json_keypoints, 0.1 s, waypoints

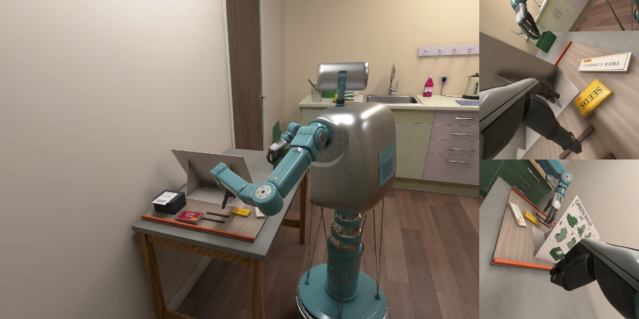R 451 2 150, 22 15 -96, 28 94 21, 0, tips 13 40 124, 22 48 125, 4 50 125. L 420 382 84, 19 8 -98, -35 94 1, 93, tips 15 7 124, 21 -101 125, 4 -101 125. Base. Camera -488 1197 771, 66 -66 -37, -72 -69 -6
{"right": {"points": [424.5, -15.4, 266.2, 448.2, -7.2, 148.4, 453.7, 11.6, 152.5], "thumb": [13.4, 39.5, 123.6], "index": [21.6, 48.2, 124.9], "middle": [4.3, 49.5, 124.6]}, "left": {"points": [397.3, 372.4, 201.5, 400.5, 434.5, 84.4, 440.3, 329.0, 83.8], "thumb": [14.6, 7.0, 124.5], "index": [21.4, -100.9, 125.3], "middle": [4.1, -100.6, 125.3]}, "base": [0.0, 0.0, 0.000]}

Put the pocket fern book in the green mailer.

{"right": {"points": [423.9, -15.9, 266.4, 447.5, -7.7, 148.6, 453.1, 11.4, 152.9], "thumb": [14.6, 43.1, 122.4], "index": [22.1, 50.8, 125.3], "middle": [4.3, 49.0, 124.3]}, "left": {"points": [397.1, 371.9, 202.0, 400.9, 433.4, 84.7, 440.1, 327.8, 84.6], "thumb": [14.7, 7.0, 124.5], "index": [21.3, -101.1, 125.3], "middle": [4.1, -100.8, 125.3]}, "base": [3.4, 37.6, -0.027]}
